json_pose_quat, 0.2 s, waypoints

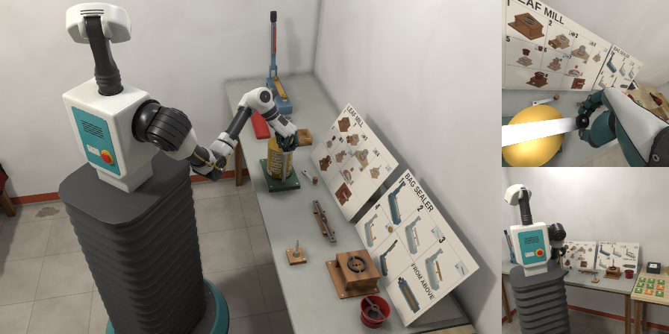R 498 -306 219, 0 0 -100, 13 -99 0, 23, tips 8 27 124, 26 63 125, 7 66 126, -9 41 57, -22 41 52. Base. Camera -682 -882 1215, 65 41 -65, 53 -85 0
{"arm": {"position": [0.498, -0.306, 0.219], "rotation": [0.002, 0.998, 0.064, 0.001], "gripper": 0.023, "thumb": [0.008, 0.027, 0.124], "index": [0.026, 0.063, 0.125], "middle": [0.007, 0.066, 0.126], "ring": [-0.009, 0.041, 0.057], "little": [-0.022, 0.041, 0.052]}, "base": [0.000, 0.000, 0.000]}

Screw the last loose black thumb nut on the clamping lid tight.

{"arm": {"position": [0.497, -0.306, 0.220], "rotation": [0.002, 0.998, 0.063, 0.000], "gripper": 0.032, "thumb": [0.010, 0.020, 0.123], "index": [0.026, 0.070, 0.125], "middle": [0.007, 0.073, 0.125], "ring": [-0.009, 0.041, 0.058], "little": [-0.022, 0.040, 0.052]}}
